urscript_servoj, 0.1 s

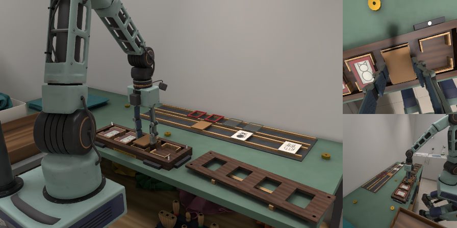R joints -26 14 -12 124 5 42 11, 395 98 59, 0 1 -100, 0 -100 -1, 55. Torso joints 258. Base. Camera -336 -601 512, 73 58 -35, 61 -79 -3
servoj([-0.4531, 0.2395, -0.2130, 2.1696, 0.0815, 0.7368, 0.1889])
rq_move(153)
set_torso([0.258])
set_base([0.000, 0.000, 0.0000])

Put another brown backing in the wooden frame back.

servoj([-0.4531, 0.2556, -0.2096, 2.1670, 0.0854, 0.7325, 0.1893])
rq_move(167)
